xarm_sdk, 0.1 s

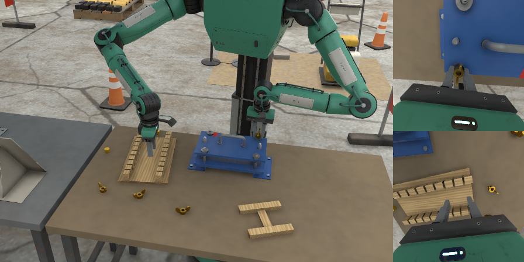R 535 -196 983, -1 1 -100, 94 34 0, 43. L 218 143 971, 0 0 -100, 15 -99 0, 23. Base. Camera 1626 506 1879, -77 -36 -53, -43 90 1
right.set_servo_cartesian([535.2, -196.2, 982.5, -179.8, -0.5, 109.7])
right.set_gripper_position(328)
left.set_servo_cartesian([217.5, 143.2, 971.3, -179.9, 0.1, 8.8])
left.set_gripper_position(177)
base.move(0.0, 0.0, 0.0)

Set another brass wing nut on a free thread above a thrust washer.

right.set_servo_cartesian([593.2, -188.6, 957.2, -180.2, -0.3, 128.3])
left.set_servo_cartesian([217.9, 143.4, 969.4, -179.9, 0.1, 8.8])
left.set_gripper_position(0)
